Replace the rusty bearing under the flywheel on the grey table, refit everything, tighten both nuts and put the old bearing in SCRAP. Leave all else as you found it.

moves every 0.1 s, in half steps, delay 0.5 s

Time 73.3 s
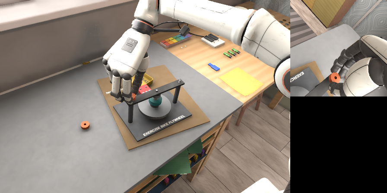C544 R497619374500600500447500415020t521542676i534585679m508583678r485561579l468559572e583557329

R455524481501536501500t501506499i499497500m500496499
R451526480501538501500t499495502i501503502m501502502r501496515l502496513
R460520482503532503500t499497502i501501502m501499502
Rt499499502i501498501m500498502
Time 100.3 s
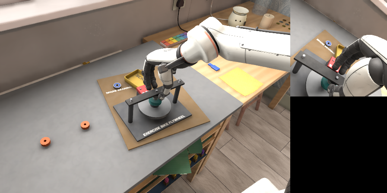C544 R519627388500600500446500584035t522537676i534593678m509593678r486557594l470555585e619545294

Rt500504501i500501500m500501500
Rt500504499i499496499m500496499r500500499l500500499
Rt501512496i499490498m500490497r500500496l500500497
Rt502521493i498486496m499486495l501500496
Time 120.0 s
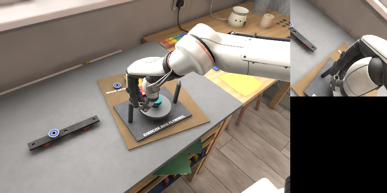C544 R503625362500600501432500573007t521549677i534577678m508577678r486561580l469559572e621546294

R458560430
R466564445
R480564468
R495558487
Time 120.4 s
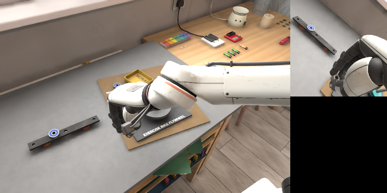C544 R492634344500600501432500573007t521549677i533577678m509577678r486561580l469559572e614545297

R500540497
R500522500
Rt500513497i499494498m499494497
R501508499t500511497
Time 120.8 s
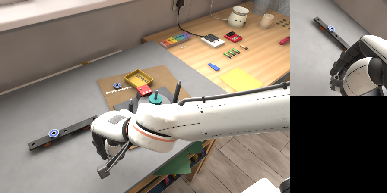C544 R484647331500600501432500573007t521549677i533577678m509577678r486561580l469559572e605546298

Rt500513496
Rt500514496i498493497m500493497
Rt500511497i499494498m500495498
R500506497t500504499i500498499m500498499
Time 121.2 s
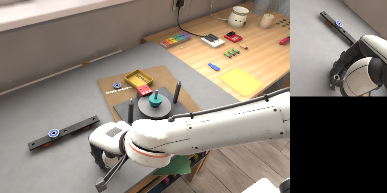C544 R484654330500600500432500573007t521549677i533577678m509577678r486561580l469559572e603546298

R500504497t500499500i500501500m500501500
R500502497501498499500t500498500i500502500m500501500
Rt500498500i499502500m500502500
R501504499500498500500t500498500i500502500m500502500
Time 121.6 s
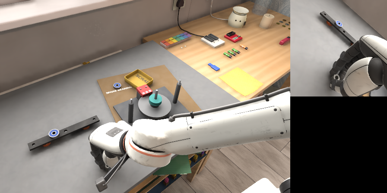C544 R484654330500600500432500573007t521549677i534577678m509577678r486561580l469559572e603546298

R500500497t500495500i500507500m500508500r500499502l500499502
R500490497t500493500i500511500m500510500r500500505l500499504
R500474497t500496500i500508500m500508500r500498505l500498504
R504450504500502500500t500501500r500497509l501498508
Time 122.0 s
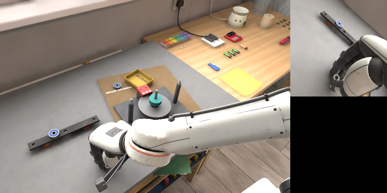C544 R484654330500600500431500573011t521546677i534579678m508579678r486561580l469559572e603546298

R512432516t500503500l501498506
R524432538500502500500t500503500r500499507l500500504
R538442559r500500503l501500502
R544446570r500500503l501500502
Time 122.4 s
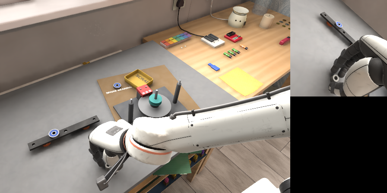C544 R484651331500600500431500572026t521541677i534588678m509588678r486560584l469558576e605546298

R547444573501500499500
R547446573l500499502
R549448574
R550454578
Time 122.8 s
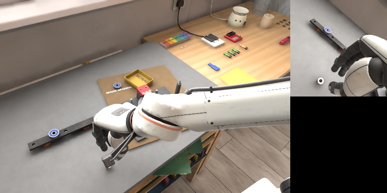C544 R489637339500600500432500573024t521544677i534589678m509589678r486557592l469556582e613545297

R551460581
R552472583
R552482585
R552492583
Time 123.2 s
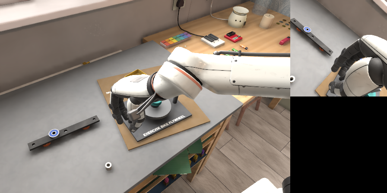C544 R500624356500600499432500573024t521544677i534589678m509589678r486557594l469555584e621546295

R547498573
R534500552
R520502532
R508504512
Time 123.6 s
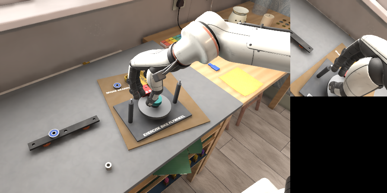C544 R511617375500600499432501573024t521544677i534589678m509589678r486557594l469555585e622546292

hold
hold
hold
Rt500495500i500505500m500505500
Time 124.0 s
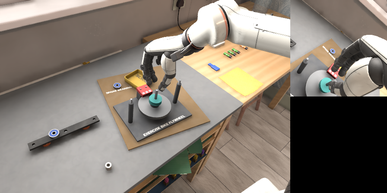C544 R519617387500600499432501573024t521544677i534589678m509589678r486557594l469555585e620546292

Rt500489500i500511500m500511500
Rt500486500i500514500m500514500
R498502496
R498510496
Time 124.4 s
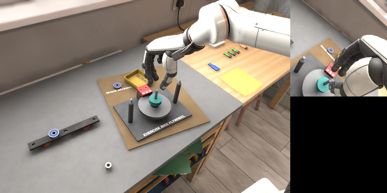C544 R520617388500600500432500573024t521544677i534589678m509589678r486557594l469555585e619546292

R498522496
R498544496
R498560496
R500568497
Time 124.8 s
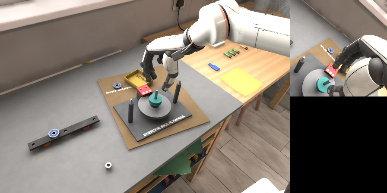C544 R520617388500600500432500573050t521531677i534602678m509603678r486557594l469555585e619546292

R500566497
R498550496
R498530496
R498512496
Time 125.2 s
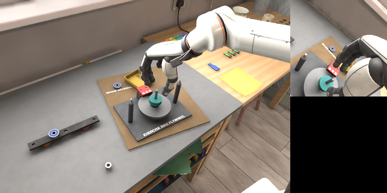C544 R519625388500600500432501573053t521529677i534603678m509604678r486557594l469555585e619545293

hold
hold
R498502496t500505500i500497500m500497500
Rt500507500i500495500m500495500
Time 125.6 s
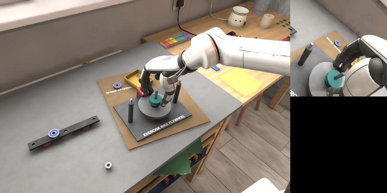C544 R520636388500600500432501573053t521529677i534603678m509604678r486557594l469555585e617545295

Rt500507500i500495500
Rt500506500i500494500m500495500
Rt500500499i500495500m500495500
Ri500494500m500495500
Rt500502499i499499500m501500500
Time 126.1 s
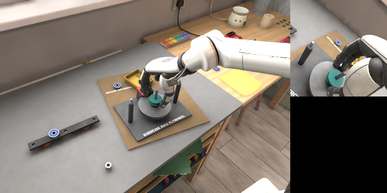C544 R520637388500600500432500573047t521533677i534601678m509601678r486557594l469555585e617545295

Rt501511498i499497499m500499499r500500499l501501499
Rt502518497i499495498m500497498r500500496l501501496
Rt502521496i499491498m500493498
Rt502519496i499491498m500493498r500500496l501501496
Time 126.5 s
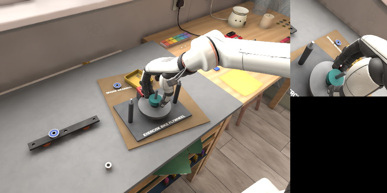C544 R520637388500600500432500573041t521533677i534595678m509596678r486557594l469555585e617545295

Rr500500496l501501496
R497498497r500500496
R497488497r500501496l500501497
R498474496r500501496l500501497
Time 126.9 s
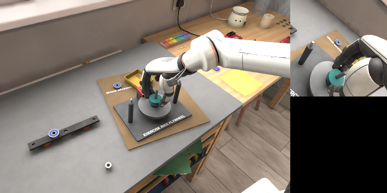C544 R520637388500600500432500573038t521536676i534596678m509596677r486557591l470556581e617545295

R498450496
R498432496t501518496r499501496l500501497
R497424494
R493428493
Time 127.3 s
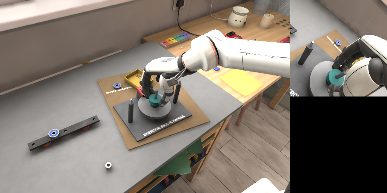C544 R520636388500600500432500573038t521536677i534596678m509596678r486557586l470557577e617545294

R479446481r500502498l500501498
R465468468
R444490452
R428506440
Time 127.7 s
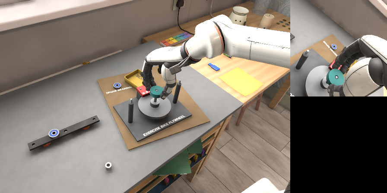C544 R520622388500600500432500573038t521537677i534596678m509596678r486558582l469559574e619546292

R419516432
R417518430
R420526430
R422538434
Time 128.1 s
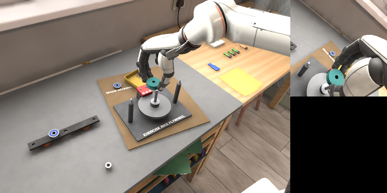C544 R512614382500600500432500573038t521537677i534596678m509596678r486560580l469560572e619545294

R428554440
R435568444
R439576448
R444582452
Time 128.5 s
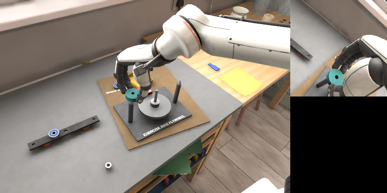C544 R495618368501600500432500573038t521537677i534596678m509596678r486560580l469560572e613545298

R451586458
R459588465
R476578478
R494564492
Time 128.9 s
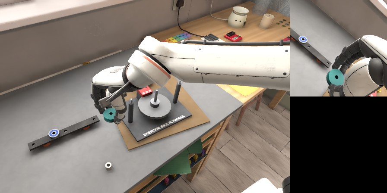C544 R480631356501600500432500573038t521537677i534596678m509596678r486560580l469560572e602546301

R501542499
R500524500
hold
R501506499
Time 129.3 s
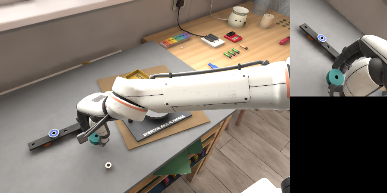C544 R472648349501600500432501573038t521537677i534596678m509596678r486560580l469560572e591548303

hold
hold
R500504497t501509498i499495499m500496499
R500502497t500499500i500499500m500499500
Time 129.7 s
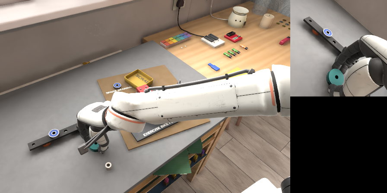C544 R472654349500600500432500573038t521537677i534596678m509596678r486560580l469560572e590549303

R500502497503498500500i500501500m500501500
Rt500499500i500502500m500502500
R500502497500498500500t500499500i500503500m500503500
R500500497t500498500i500503500m500503500
R500488497t500491500i500509500m500508500r500500504l501498504
R500474497t500487500i499513500m500513500r500498505l500498504
R504450501500498500500r500496506l501497508
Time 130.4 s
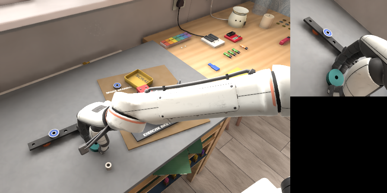C544 R472654349500600501431499573042t521535677i534597678m509598678r486560580l469560572e590549303

R509434508500494500500m500506500r500498508l500499505
R514430518500482500500l500500505
R520440526501470499500r500501505l500500502
R524444533500466500500r500500503l500500502
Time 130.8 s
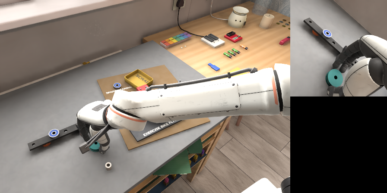C544 R472651349500600500431500572058t521527677i534606679m509606678r486559583l469558575e591548303

R526444534500466500500r500500503l501500502
R526446534500464500500l501500502
R527450536500464500500
R529456540500464500500l500499501
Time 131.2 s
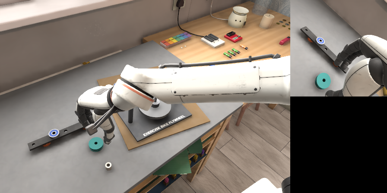C544 R475637354500600501422500563070t521521677i533612678m509612678r486557591l469557581e599547302

R530464541501464499500l500499501
R532474545501464499500
R535482548499466499500
R538492553499466499500
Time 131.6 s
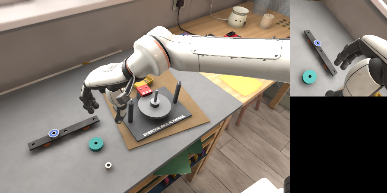C544 R481624362500600500408499540070t521521677i533612678m509612678r486557594l470557583e604546303

R541500556501464499500
R541506556501464499500
R539510555499466499500
R539516555500466497500
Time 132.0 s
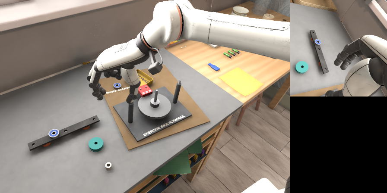C544 R488617372499600501401499514070t521521677i533612678m509612678r486557594l469556584e603546306

R539522552500464497500
R536530549500464497500
R535538548500466497500
R532542542500468497500
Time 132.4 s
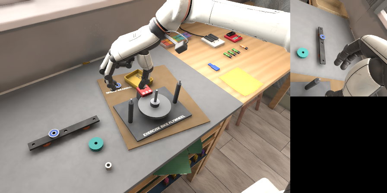C544 R497617385499600501401499487070t521521677i533612678m509612678r486557594l469556584e599548314

R529542537500470497500
R520534526500478497500
R510522512501488496500
R506512503501494496500
